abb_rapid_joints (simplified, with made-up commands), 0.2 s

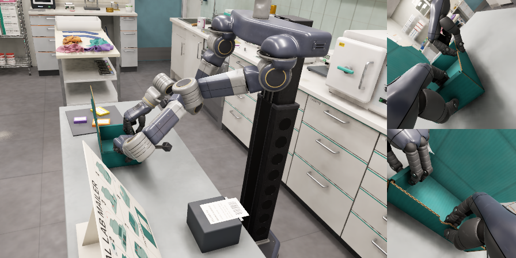R joints 3 25 -39 100 -7 -87 33, 503 -37 911, 5 0 -100, 100 4 5, 0, tips 14 39 124, 23 51 125, 7 51 125, -10 43 56, -22 41 51. L joints -25 69 96 61 -24 -108 -130, 554 96 896, 14 -37 -92, 1 93 -37, 9, tips 15 -40 122, 22 -64 124, 7 -65 124, -10 -42 57, -22 -41 52. Torso joints 609. Base. Camera 692 1060 1519, -33 -83 -46, -94 34 7
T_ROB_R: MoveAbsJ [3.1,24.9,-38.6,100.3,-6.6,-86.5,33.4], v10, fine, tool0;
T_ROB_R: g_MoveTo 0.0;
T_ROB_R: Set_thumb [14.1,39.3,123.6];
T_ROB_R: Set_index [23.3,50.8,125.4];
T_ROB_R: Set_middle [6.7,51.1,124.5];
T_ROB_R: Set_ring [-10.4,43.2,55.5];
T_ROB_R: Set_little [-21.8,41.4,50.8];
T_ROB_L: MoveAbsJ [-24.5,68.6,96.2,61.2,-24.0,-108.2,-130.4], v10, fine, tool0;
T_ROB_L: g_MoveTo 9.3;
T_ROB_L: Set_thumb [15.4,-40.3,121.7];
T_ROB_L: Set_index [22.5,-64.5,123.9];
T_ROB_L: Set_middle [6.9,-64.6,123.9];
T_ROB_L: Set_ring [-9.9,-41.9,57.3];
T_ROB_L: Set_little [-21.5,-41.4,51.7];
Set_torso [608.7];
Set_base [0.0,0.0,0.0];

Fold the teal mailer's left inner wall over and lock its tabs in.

T_ROB_R: MoveAbsJ [2.9,24.9,-38.7,100.0,-6.4,-86.2,33.4], v20, fine, tool0;
T_ROB_R: Set_thumb [18.1,74.4,104.5];
T_ROB_R: Set_index [16.8,26.3,111.6];
T_ROB_R: Set_middle [5.4,41.3,119.5];
T_ROB_R: Set_ring [-10.7,43.6,55.3];
T_ROB_R: Set_little [-21.4,41.4,50.7];
T_ROB_L: MoveAbsJ [-23.6,68.6,97.1,60.0,-23.2,-108.9,-130.1], v30, fine, tool0;
T_ROB_L: g_MoveTo 0.1;
T_ROB_L: Set_thumb [19.5,-70.6,105.9];
T_ROB_L: Set_index [21.4,-53.4,120.5];
T_ROB_L: Set_middle [5.4,-50.4,117.9];
T_ROB_L: Set_ring [-10.0,-41.8,56.6];
T_ROB_L: Set_little [-21.2,-41.3,51.7];
Set_base [0.0,0.1,0.0];
